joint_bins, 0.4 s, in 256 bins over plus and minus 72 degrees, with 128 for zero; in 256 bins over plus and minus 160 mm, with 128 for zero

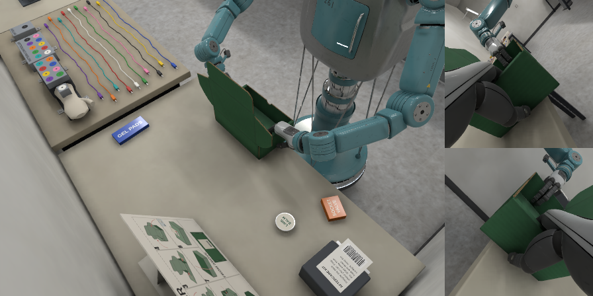R joints 50 28 -55 74 87 -63 -70, 493 -100 815, 7 10 -99, -5 99 10, 5, tips 15 39 123, 21 59 123, 5 60 124. L joints 31 24 -24 77 84 -73 -80, 479 128 820, 10 -32 -94, -3 95 -32, 6, tips 15 -37 123, 21 -58 124, 5 -58 124. Torso joints 326. Base. Camera 946 589 1700, -29 -51 -81, -81 58 -8

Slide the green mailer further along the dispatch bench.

128 129 128 131 128 127 130 0 128 128 128 128 128 128 128 128 128 129 129 125 134 121 129 137 0 128 128 128 128 128 128 128 128 128 128 128 128 128
